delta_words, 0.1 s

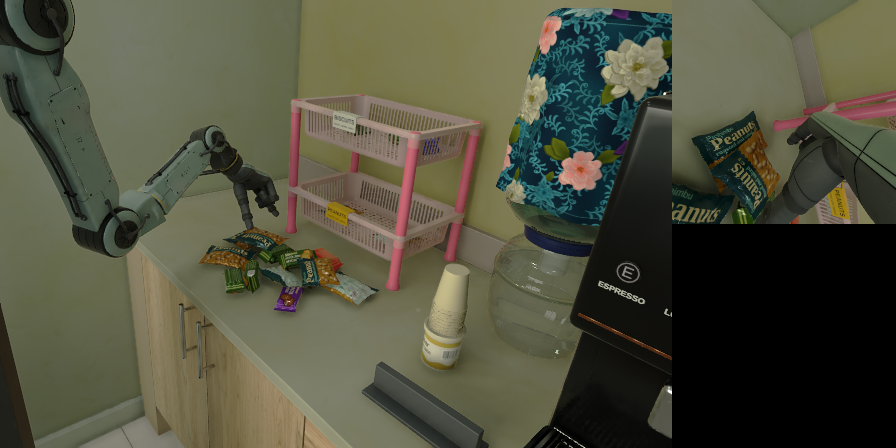R -160 536 1219, 43 86 -27, 40 9 91, 83, tips 20 -13 147, 20 125 149, 8 52 89, -13 48 80. Base. Camera 632, 3 40 91, 100 -8 0

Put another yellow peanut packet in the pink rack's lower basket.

R right 1 down 6 tipaway 1 cw 1 close 2t500504501i500499501m500500500r500500500 B500500500
